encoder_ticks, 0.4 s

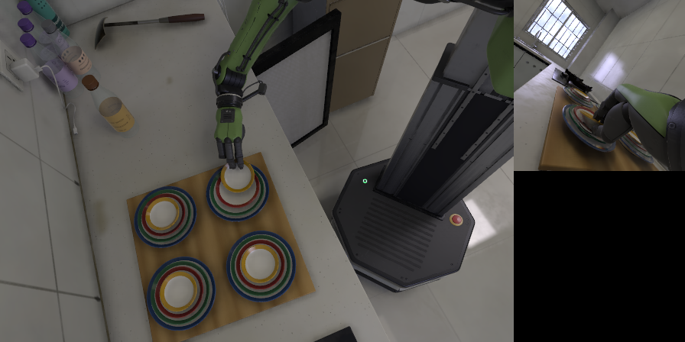R joints -36 56 64 58 44, 299 -467 463, 55 29 -79, 70 36 62, 0, tips 15 36 123, 24 49 125, 6 51 124, -10 40 62. Torso joints 792. Base. Camera 570 -157 1254, -31 -29 -90, -48 87 -11
1634,2682,2782,2708,2545,0,15,36,123,24,49,125,6,51,124,-10,40,62,792,0,0,2048

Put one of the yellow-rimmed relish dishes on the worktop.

1639,2685,2773,2738,2544,0,18,57,115,19,36,119,5,41,119,-10,41,58,792,0,0,2048
